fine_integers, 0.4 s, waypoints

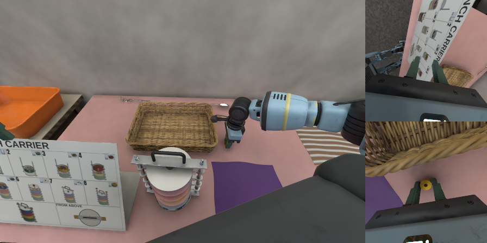R 476 -350 815, 0 1 -100, 92 -38 0, 30. L 439 279 1131, 0 0 -100, 97 -25 0, 32. Base. Head -18 46. Camera 162 -25 1370, 66 -22 -72, -31 -95 0
47624,-35005,81523,-26065,-17455,-52,2966,43949,27919,113139,-24782,-19297,50,3235,0,0,0,-3158,8002

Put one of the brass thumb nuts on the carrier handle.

47634,-35009,81924,-26069,-17455,-60,2335,43950,27918,113139,-24782,-19298,51,3235,5,-14,0,-3158,8002
